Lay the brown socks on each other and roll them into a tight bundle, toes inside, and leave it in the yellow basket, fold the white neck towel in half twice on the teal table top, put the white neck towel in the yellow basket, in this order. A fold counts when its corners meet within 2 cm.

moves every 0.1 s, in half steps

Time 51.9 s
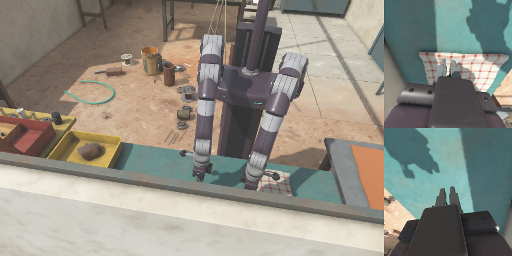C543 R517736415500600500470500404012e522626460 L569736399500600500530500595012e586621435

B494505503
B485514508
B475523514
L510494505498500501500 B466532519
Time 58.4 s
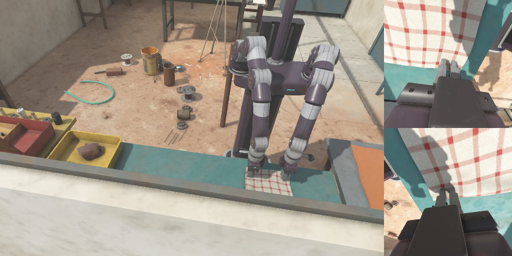C543 R581754439500600500484500401012e578640479 L620748432500600500516500599012e635632466

hold
hold
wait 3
L503514500
L503528500
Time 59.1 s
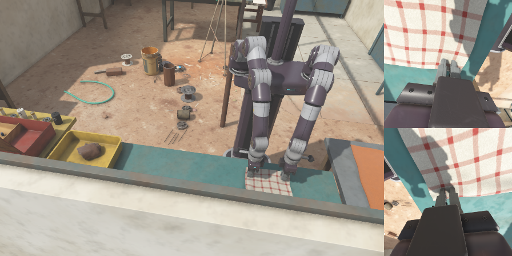C543 R581754439500600500484500401012e578640479 L621751432500600500516500599012e635633466

L504528499
L507520499
L510510499
L513502500
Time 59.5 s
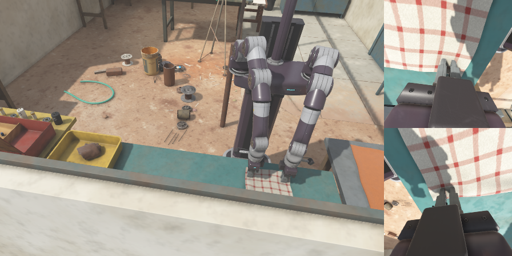C543 R581754439500600500484500401012e578640479 L622754432500600500516500599012e635637465

L513502500
L513502500
L511504501
hold
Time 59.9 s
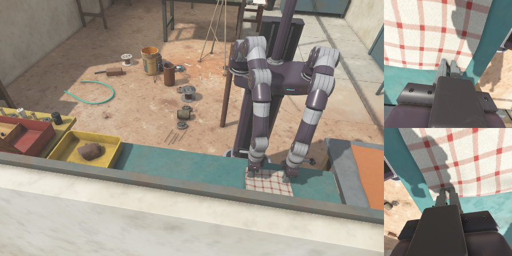C543 R581754439500600500484500401012e578640479 L624754431500600500517500599012e637637464

hold
L504506502
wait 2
R503506529 L508504528
R509506553 L513504552
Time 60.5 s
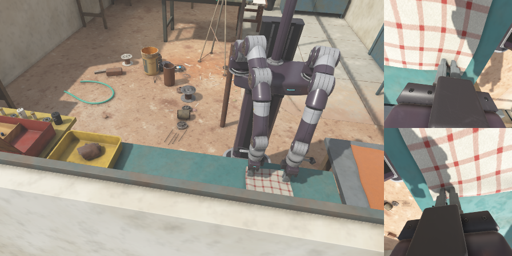C543 R582754441500600499484500401012e578639479 L624754434500600499516501599012e637636465

R510506570 L513504568
R510506573 L513504571
R508504572 L512504569
R508504564 L511504562
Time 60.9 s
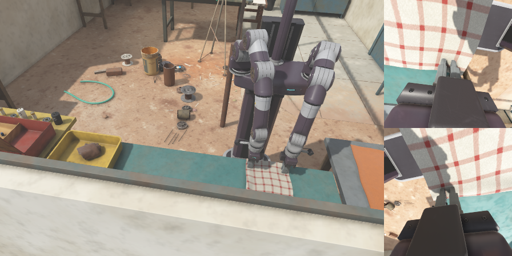C543 R584754455500600499484499401012e580634483 L626754447500600499516501599012e635631468

R505504543 L508500543
L504490517
R499504508 L497462487496498501500
L490438461490498503500
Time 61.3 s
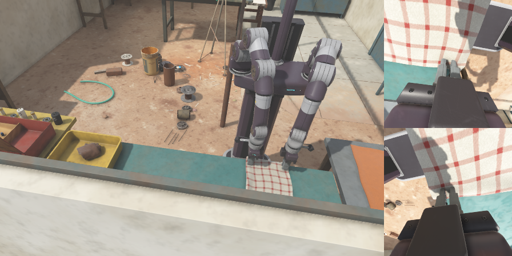C543 R585754458500600500484500401012e581633485 L626749448499600497516503599012e635627470

L480442425485500505500
L473462391484500506500
L472480371484500506500
L471492364481500506500
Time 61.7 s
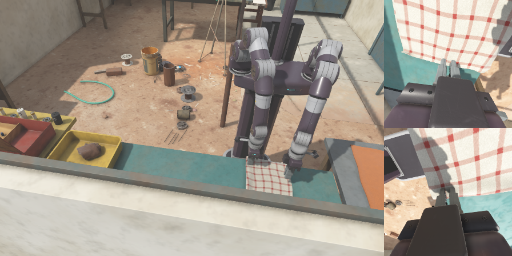C543 R585754458500600500484500401012e581633485 L621742424495599486515515598012e637625467

L471502364480500504500
R498504504 L472510366480502504500
L475518372483500504500
L478522390487500503500
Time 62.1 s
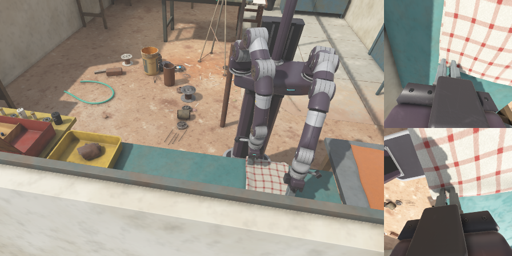C543 R585754458500600500484500401012e581633485 L616745396493596475515526595012e638641462

L487516435
hold
L499498498
hold
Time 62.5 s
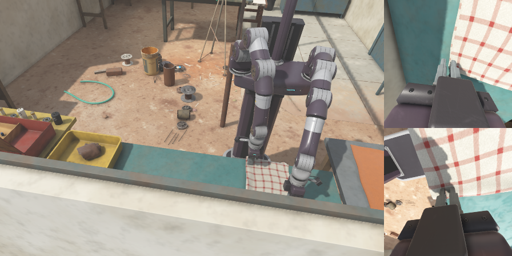C543 R585754458500600500484500401012e581633485 L614746391492596473515528595012e638652461

hold
L502514496
L502528490
L509528492
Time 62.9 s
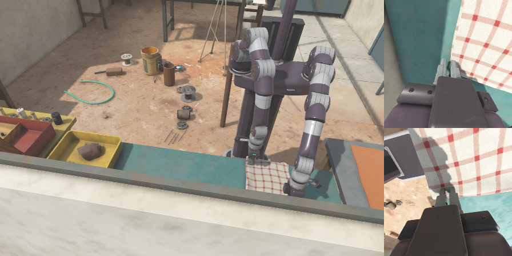C543 R585754458500600500484500401012e581633485 L615750389492596473515528595012e639657461

L516520497
L518514500
L516512500
L508510501
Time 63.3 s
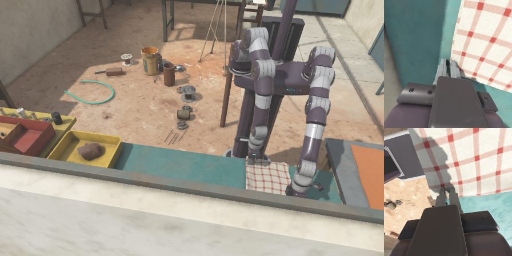C543 R585754458500600500484500401012e581633485 L618753388492596472515529595012e641662462

L504506502
L505508503499500498500
hold
hold
hold
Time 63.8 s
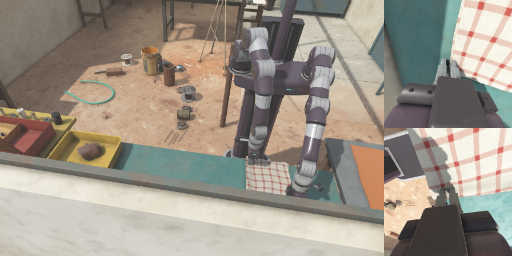C543 R585754458500600500484500401012e581633485 L618753388492596472515529594012e641663462

L501496504
L501482507
L497462515
L498446525
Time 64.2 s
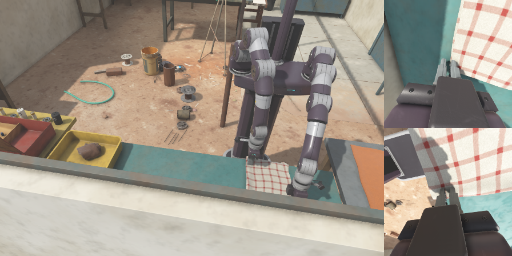C543 R585754458500600500484500401012e581633485 L618750390492596472515529594012e640655461

L498460523
L499484511
hold
hold
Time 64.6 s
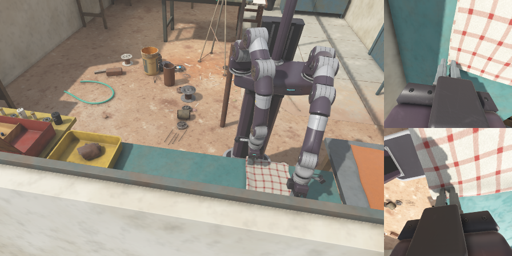C543 R585754458500600500484500401012e581633485 L618745392492596472515529594012e640647461

L511488559506500500500
L523478620513500500508
L529480648514500498500
L529494651516500497510
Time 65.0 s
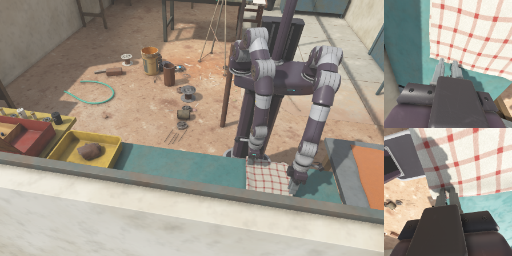C543 R585754458500600500484500401012e581633485 L622742412493597477515524596020e640630464

R498500504 L528504650517500496500
R498492504497500500528 L525512644516500497510
R500468503486500499500 L523520635513500497500
R501444502473498496540 L522520621506500498530
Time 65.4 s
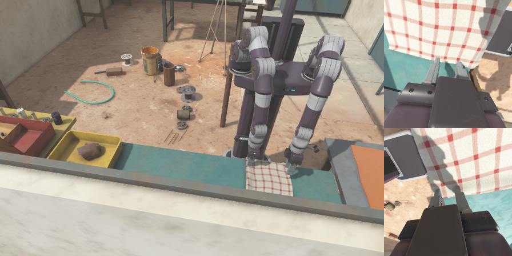C543 R584752458501600496484496401040e581629486 L627745441495599487516514598040e639622471

R503444513466498494530 L514498588491500505500
R506458526464498494500e495462559 L508476556474502512500
R507474533461496494500 L504478539466504516500
R507490533459496493500 L503490534465504517500
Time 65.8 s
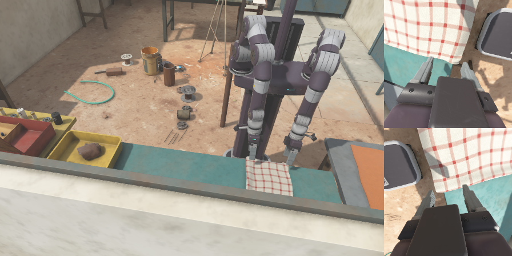C543 R585742463505595469485471406070e580620497 L630742455488595472515530594070e639619477

R505504530461496494500e501522517 L503504529465504517500
R505512525461496497510e508540501 L504512523463504516510e489560493
R504518517459498504500 L503518519461500510500
R502522512459502511500 L502522512459496504500
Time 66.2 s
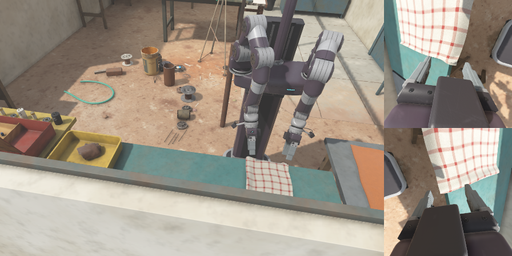C543 R587744468508582443486445418080e582628500 L630744460478582448513556582080e636629478

R498526507463506516500 L501526507460496500500
R498528501468506514500 L501530502466496500500
R497536487475504508500 L500536487474496501500
R496542477483502504500 L498542476483498501500
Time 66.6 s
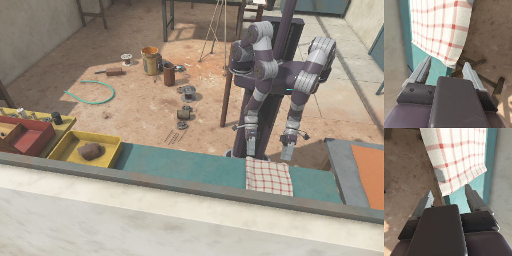C543 R586751467499567426489426433080e590644503 L630751459480567429511574566080e630647484

R494538471 L492540470
R494530471 L492530470497500500500
R495510473e499514459 L495510473
R496490477 L497490479
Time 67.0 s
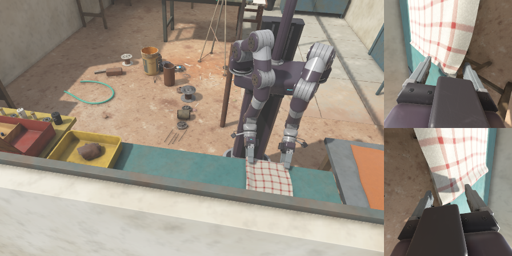C543 R585757460498564424490424436080e589651499 L629757453480564426511577563080e631654482

R499470493 L498468491
R501456504 L500454506
R502452506 L501452507
R502460499 L500460500500498500500
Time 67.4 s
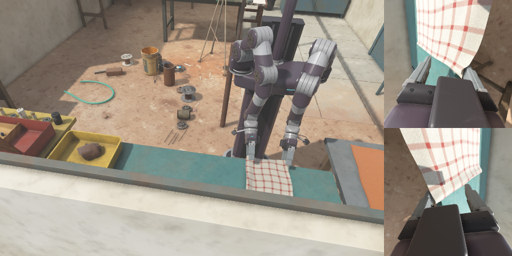C543 R585749460498565424490424436080e589643497 L629749452480564426511576564080e631645481

R500478497 L499478496
R499492498
L500498500
hold
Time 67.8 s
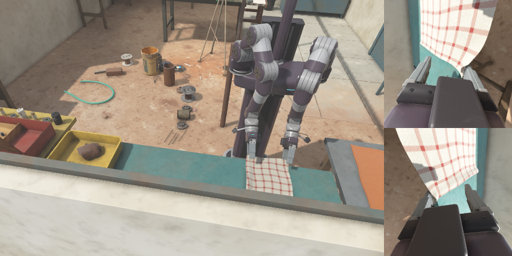C543 R585746459498565424490424436080e588640497 L629746451481565426510576564080e631642481

hold
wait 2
L500498503
hold
hold
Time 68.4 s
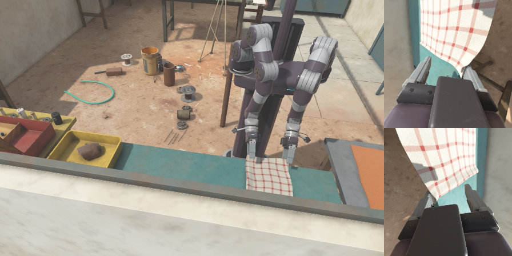C543 R585746459498565424490424436080e588641497 L629746452481564426510576564080e631642481

hold
R501508504498500501472 L501508504500500500472
R502518509498500501460 L502518509500500500460
R503522513500500500460 L502522514500500500460
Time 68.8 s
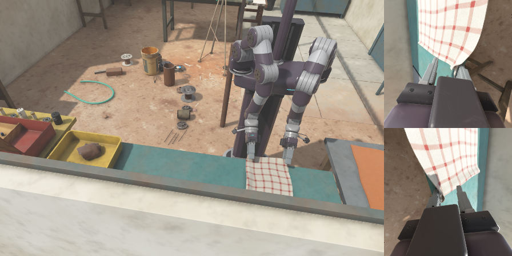C543 R585749460497564423490424436032e589643497 L629749453481565426510576564039e631644481

R503520519502500499460 L503522519500502500460
R503520521500500500468 L504522520500502500461
R503520521 L504520520
R502512512
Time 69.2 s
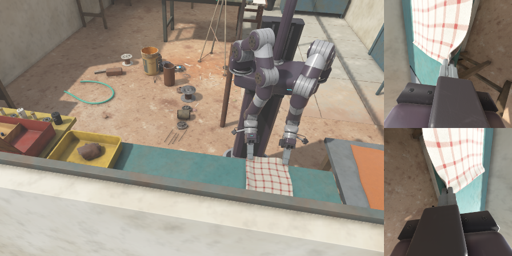C543 R586753464497564423490423436003e591648499 L630753456480565426511576564003e630650483

L501502504
R500502503502500499500 L500500503
hold
hold
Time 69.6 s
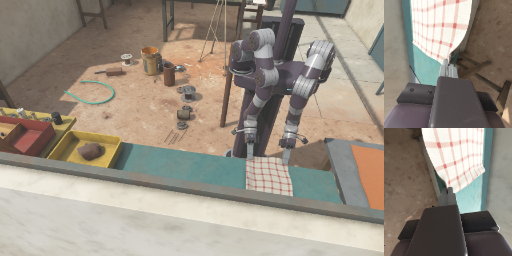C543 R586753464498564423490423437003e591649499 L630754456480564426510576564003e630651484

R498478488509500498500 L497476487507500499500
R495454473516500497500 L494452471516500497500
R494436456522498495500 L492434457521500497500
R491426447525498495500 L491428447524502498500
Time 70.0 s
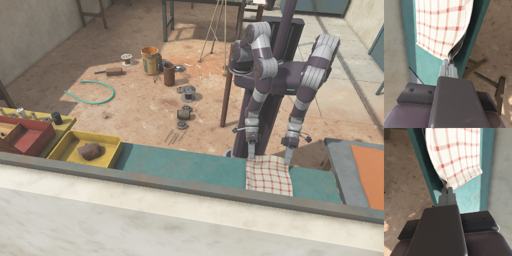C543 R585744457500573431488432428003e586636496 L628743449481573434511568572003e633637479

R491422440529498494500 L489424438527502498500
R490424433532500494500 L490424433531500497500
R487428429536500496500 L490428430536500493500
R487436427539500496500 L489438425538500492500
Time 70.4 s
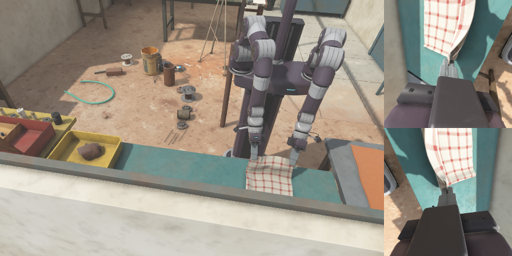C543 R583729442504587450486451414003e579615493 L626728435483587453514549586003e641613476

R484460419538502499500 L487462419538498489500
R483490415537504503500e493498477 L487490417535498486500e495506457
R485524418532504507500e499556440 L488524418528496484500e484548448
R486546428526504509500e504574436 L492546428521496485500e483576452
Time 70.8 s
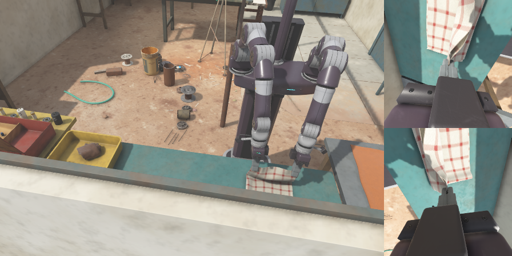C543 R580730425500597475485475404003e576617484 L623730417493597475515525595003e640613468

R489536459 L496534456
R497510490501502504500 L498510488502498496500
R501494504
hold
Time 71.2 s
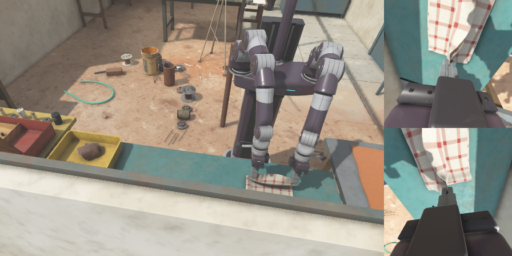C543 R579733422497597477484477404003e577623479 L623732414496597478515523596003e639620465

hold
hold
R500500500
hold
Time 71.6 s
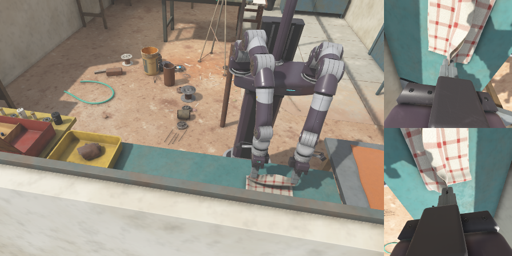C543 R579733421497597477484477404003e577623479 L623733413496597478515522596003e639620465

L501498504
R495516485 L497518487498500501500
R489548457497500503500 L492550462494500500500
R487572438493500504500 L486572446492500499500
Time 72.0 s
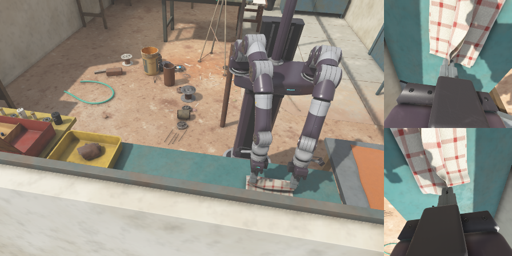C543 R577739415496597477485476404003e576630477 L622740409496597476515524596003e638626463

R487574435491500502500 L485572442491500502500
R487560448490500501500 L490560454491500502500
R490544461490500501523 L493544467491500502523
R494522471 L494522474
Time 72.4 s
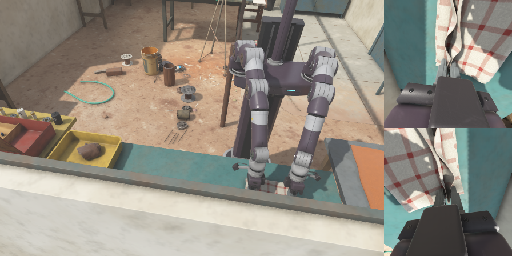C543 R575752404496596472485472405026e575649473 L619751399496596472515528595024e638644461

R495502475497500497529 L495502475498502504535
R495490475 L495490475
R496490477499498498500 L497492479
R498476486502498499500 L500476487503500500500
